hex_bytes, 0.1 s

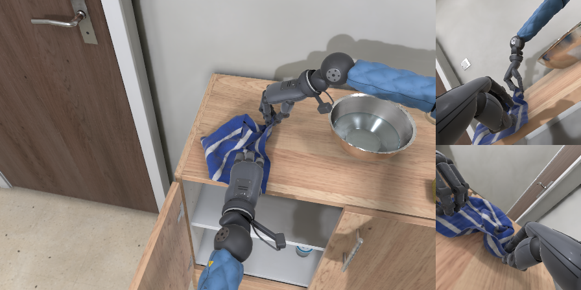R 126 679 672, -11 99 4, -95 -11 30, 0, tips 16 41 124, 24 52 125, 6 50 125, -13 47 121. L 70 687 513, 13 68 72, -12 73 -67, 15, tips 17 -31 124, 25 -63 125, 6 -62 124, -14 -63 121. Camera 1513, -2 75 66, 100 2 0

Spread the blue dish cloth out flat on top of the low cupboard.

7C280B80F7E88077F7FEC800800800800800800800800800800800800800800800800800800BD2800800800800800800800800800800800800
